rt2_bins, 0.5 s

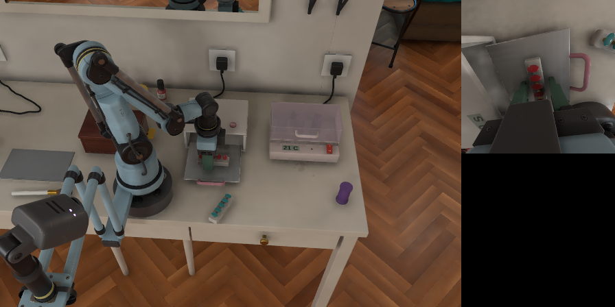R 169 108 782, 0 0 -100, -1 -100 0, 44. Camera 277 -669 1736, -4 64 -77, 100 7 0

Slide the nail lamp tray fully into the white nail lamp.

0 129 112 163 128 128 128 244
